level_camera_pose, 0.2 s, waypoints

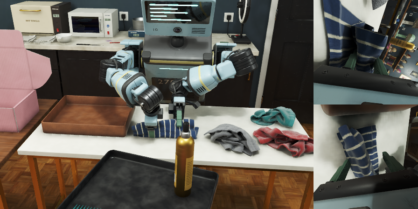R -13 632 1139, 3 84 54, 4 -54 84, 91. L 97 638 1129, -4 48 -88, -2 -88 -48, 41. Base. Camera 1477, 0 43 90, 100 -1 0
R497658535503584554504446584091 L524660532496548412498412452041 B500500500

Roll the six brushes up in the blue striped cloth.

R496659534503583555504445583088 L524659532496548412498412452039
